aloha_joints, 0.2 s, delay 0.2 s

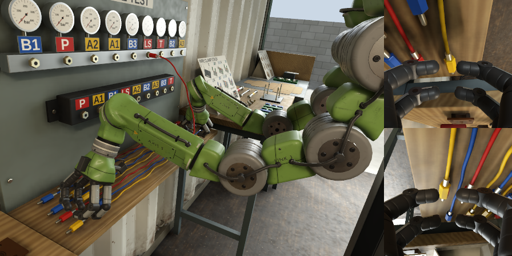R joints -6 9 29 74 103 130 122, 574 -266 33, 15 -47 -87, 98 15 9, 18, tips 19 -17 130, 18 17 131, -18 17 130, -18 -17 130. L joints 7 10 38 60 111 120 115, 580 374 32, 9 48 -88, -98 18 0, 18, tips 18 17 130, 18 -18 130, -18 -17 130, -18 17 131. Torso joints 661. Base. Camera 176 708 452, 37 -86 -36, -90 -43 10
[0.119, 0.172, 0.662, 1.047, 1.940, 2.100, 2.012, 0.15, 0.018, 0.017, 0.130, 0.018, -0.018, 0.130, -0.018, -0.017, 0.130, -0.018, 0.017, 0.131, -0.108, 0.165, 0.506, 1.286, 1.797, 2.277, 2.132, 0.15, 0.019, -0.017, 0.130, 0.018, 0.017, 0.131, -0.018, 0.017, 0.130, -0.018, -0.017, 0.130, 0.661, 0.000, 0.000, 0.000]

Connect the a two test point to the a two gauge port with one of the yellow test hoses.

[0.115, 0.176, 0.605, 1.051, 1.985, 2.023, 2.081, 0.09, 0.018, 0.014, 0.131, 0.018, -0.014, 0.131, -0.018, -0.013, 0.131, -0.018, 0.013, 0.131, -0.103, 0.166, 0.449, 1.297, 1.865, 2.186, 2.214, 0.10, 0.019, -0.014, 0.130, 0.018, 0.013, 0.131, -0.018, 0.014, 0.130, -0.018, -0.014, 0.130, 0.661, 0.000, 0.000, 0.000]
